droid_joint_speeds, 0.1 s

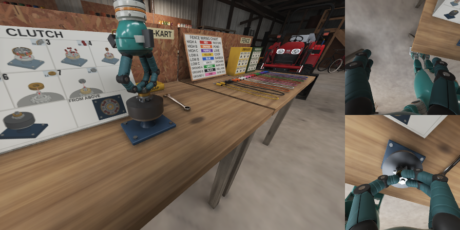R joints 86 69 -71 110 93 -86 133, 439 -225 115, 0 -1 -100, 30 -96 1, 7, tips 0 -14 129, 12 6 128, -12 14 131. L joints 130 79 -88 76 -64 115 -62, 444 355 427, 0 0 -100, 0 -100 0, 126, tips 0 75 145, 12 -74 147, -12 -74 147. Torso joints 476. Base. Head -46 30. Camera 170 -65 214, 60 -62 -50, -72 -70 0

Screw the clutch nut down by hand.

[-0.01, 0.00, 0.02, -0.04, 0.03, -0.03, 1.24, 1.00, 0.000, 0.000, 0.000, 0.000, 0.000, 0.000, 0.000, 0.000, 0.000, 0.00, 0.00, 0.00, 0.00, 0.00, 0.00, 0.00, 0.00, 0.000, 0.000, 0.000, 0.000, 0.000, 0.000, 0.000, 0.000, 0.000, 0.000, 0.000, 0.000, 0.00, 0.00, 0.00]
